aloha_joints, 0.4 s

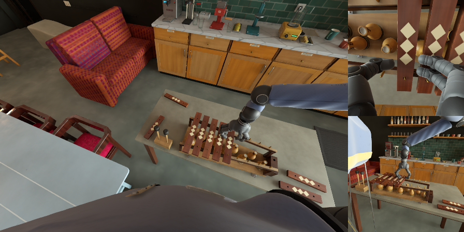R joints 88 60 -118 125 -65 -17 79, 521 -347 161, -2 2 -100, 32 95 1, 49, tips 0 -36 160, 15 35 161, -15 35 161. Torso joints 886. Base. Camera 128 -5 931, 57 4 -82, 5 -100 -1
[1.528, 1.054, -2.064, 2.180, -1.128, -0.294, 1.385, 0.32, 0.000, -0.036, 0.160, 0.015, 0.035, 0.161, -0.015, 0.035, 0.161, 0.886, 0.000, 0.000, 0.000]

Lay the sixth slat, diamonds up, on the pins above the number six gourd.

[1.593, 1.035, -2.038, 2.206, -1.188, -0.233, 1.444, 0.32, 0.000, -0.037, 0.160, 0.015, 0.035, 0.161, -0.015, 0.036, 0.162, 0.886, 0.000, 0.000, 0.000]
